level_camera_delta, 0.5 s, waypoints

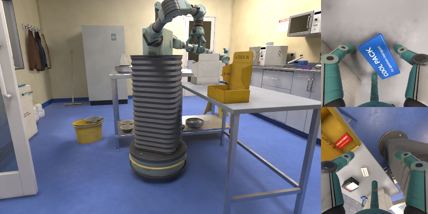R 246 -44 1379, -3 100 1, -58 -3 81, 105, tips 0 -60 147, 52 30 147, -52 30 147. L 659 255 2037, 0 100 0, 97 0 25, 103, tips 0 59 147, 52 -30 147, -52 -30 146. Base. Camera 1071, 0 25 97, 100 1 0

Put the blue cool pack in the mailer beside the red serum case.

R500500500500500500501t500500500i500500500m500500500 L501500501500500500473t500499500i482511500m515508500 B500500500
